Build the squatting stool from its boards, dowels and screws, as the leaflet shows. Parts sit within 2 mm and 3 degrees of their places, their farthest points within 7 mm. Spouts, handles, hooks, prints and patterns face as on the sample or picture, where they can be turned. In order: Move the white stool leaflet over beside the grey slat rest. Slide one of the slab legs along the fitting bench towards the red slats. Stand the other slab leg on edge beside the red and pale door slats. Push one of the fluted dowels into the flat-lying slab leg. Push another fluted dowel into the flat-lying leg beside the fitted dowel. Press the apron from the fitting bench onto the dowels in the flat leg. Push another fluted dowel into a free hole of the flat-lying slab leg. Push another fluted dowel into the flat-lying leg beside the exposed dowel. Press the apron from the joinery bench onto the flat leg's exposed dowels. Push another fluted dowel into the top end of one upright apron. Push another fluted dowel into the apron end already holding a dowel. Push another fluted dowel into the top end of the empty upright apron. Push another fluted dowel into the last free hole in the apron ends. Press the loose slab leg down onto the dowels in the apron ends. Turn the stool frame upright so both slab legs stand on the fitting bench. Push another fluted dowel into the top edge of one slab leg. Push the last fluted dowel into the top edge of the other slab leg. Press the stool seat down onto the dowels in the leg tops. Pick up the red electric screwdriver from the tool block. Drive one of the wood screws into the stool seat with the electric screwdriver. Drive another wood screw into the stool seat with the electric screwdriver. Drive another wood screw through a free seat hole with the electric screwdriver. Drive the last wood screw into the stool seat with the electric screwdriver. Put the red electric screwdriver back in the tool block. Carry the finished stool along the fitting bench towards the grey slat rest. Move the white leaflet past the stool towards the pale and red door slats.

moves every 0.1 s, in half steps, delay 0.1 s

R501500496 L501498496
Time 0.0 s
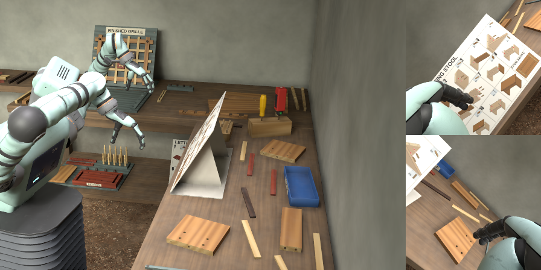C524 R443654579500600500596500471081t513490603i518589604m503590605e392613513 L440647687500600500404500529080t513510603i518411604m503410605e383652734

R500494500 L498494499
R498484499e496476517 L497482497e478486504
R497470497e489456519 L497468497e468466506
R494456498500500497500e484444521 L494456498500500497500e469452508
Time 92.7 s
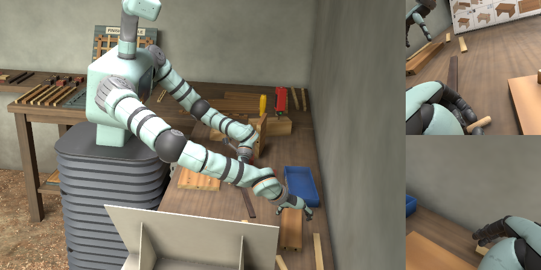C524 R573705559509591541598500480081t513493604i518587605m503587605e478639545 L531722633455588485468500595002t514472590i515451592m505463562e500680720

Lt500497500i501505500
L499498502t500500499i500501499
Lt501498498i501503498m500500498
Lt501497498m500500497
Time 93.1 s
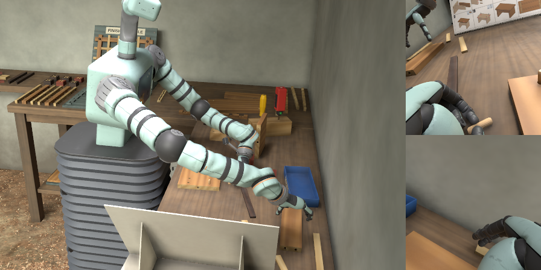C524 R573705559509591541598500480081t513493604i518587605m503587605e478639545 L532722633455588485468500595000t514471591i516455592m505463562e500680720

Lt501496498i501504498
Lt500496499m500500497
Lm500500497
hold
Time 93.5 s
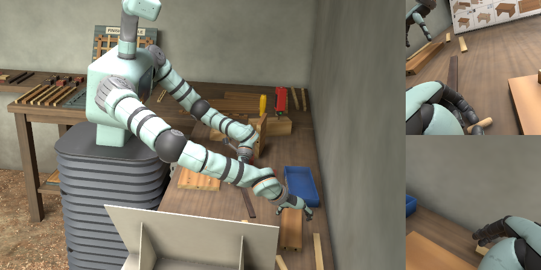C524 R573705559509591541598500480081t513493604i518587605m503587605e478639545 L532722633455588485468500595000t515471590i516455591m505463559e500680720

Lt500497499i500503499m500500497
L499494502t500498499i500502499
L499490502m500500499
L499484502m500500501
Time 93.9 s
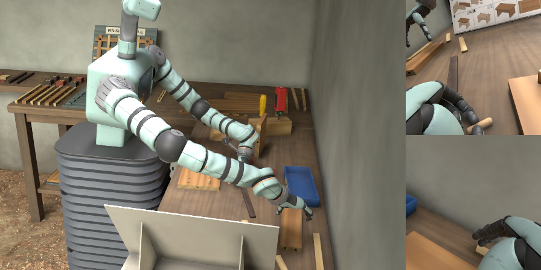C524 R573705559509591541598500480081t513493604i518587605m503587605e478639545 L532722633455588485468500595000t515470590i516455592m505463556e500680720

L497480503
L497470503
L499456502
L499452502
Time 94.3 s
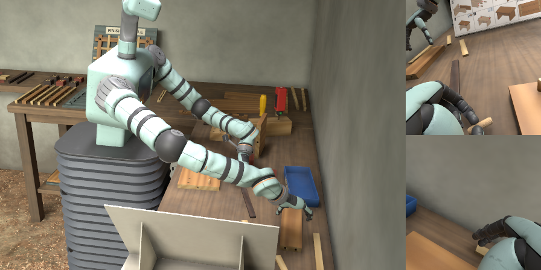C524 R573705559509591541598500480081t513493604i518587605m503587605e478639545 L531718633455588485468500595000t515471590i516455592m505463556e501678721

L497460503
L497474503
hold
hold
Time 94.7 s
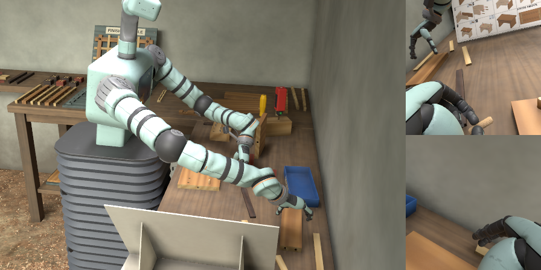C524 R573705559509591541598500480081t513493604i518587605m503587605e478639545 L531710633455588485468500595000t515471590i516455592m505463556e504676723

L499496502
hold
hold
L496496502498502496500
L493496502498504490500
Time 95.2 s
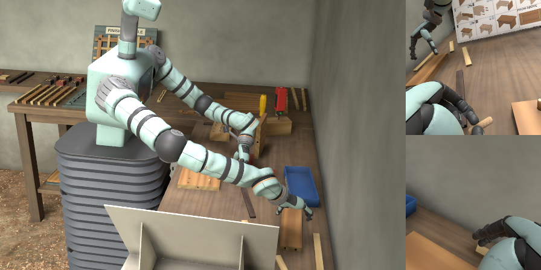C524 R573705559509591541598500480081t513493604i518587605m503587605e478639545 L531709633455588485468500595000t515471590i516455592m505463556e504676723

L489494501496508483500
L485492502494512476500
L482492503494516471500
L480492501494516468500
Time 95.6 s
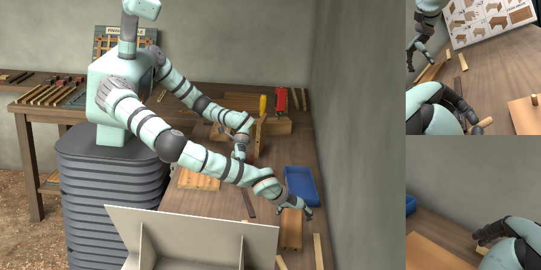C524 R573705559509591541598500480081t513493604i518587605m503587605e478639545 L529709633468594485476508597000t515471590i516455592m505463556e502677725

L480492501494516468500
L480494501494516468500
L480494501494518468500
L480494501494518468500
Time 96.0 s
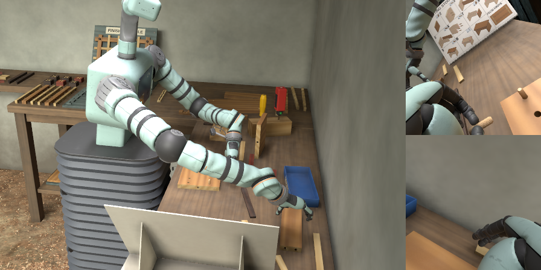C524 R573705559509591541598500480081t513493604i518587605m503587605e478639545 L526708633490598483492516598000t515471590i516455592m505463556e499680728

L480492501494516468500
L479494503494516468500
L479494503494516468500e476516509
L480494501492516469500
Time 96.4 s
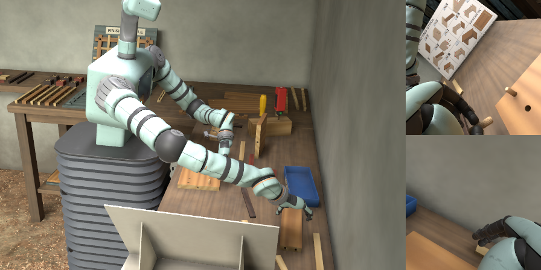C524 R573705559509591541598500480081t513493604i518587605m503587605e478639545 L523707633513597478509521597000t515471590i516455592m505463556e495683731

L480494501492518469500
L480496501494518468500
L482496503494516468500
L482494503494516468500
